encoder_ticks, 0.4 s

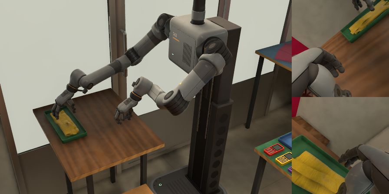R joints 25 31 -25 74 27 -51 19, 673 -296 78, 0 -1 -100, 100 7 0, 84, tips 17 -4 124, 28 97 125, 6 98 125, -13 40 66. L joints 58 24 -100 109 16 -85 116, 416 -78 93, 0 -1 -100, -100 -3 0, 41, tips 17 -18 124, 26 -75 125, 6 -75 125, -13 -40 66. Torso joints 797. Base. Camera 1032 1304 1187, -40 -74 -53, -88 47 1
2333,2406,1763,2886,2352,1468,2268,84,17,-4,124,28,97,125,6,98,125,-13,40,66,2709,2324,906,3285,2225,1080,3362,41,17,-18,124,26,-75,125,6,-75,125,-13,-40,66,797,0,0,2048

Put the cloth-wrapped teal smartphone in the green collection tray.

2198,2471,1813,3127,2340,1375,2307,85,17,-4,124,29,98,124,6,97,125,-13,41,66,2709,2324,906,3283,2225,1082,3362,41,17,-19,124,26,-75,125,6,-76,125,-13,-41,66,798,0,0,2048
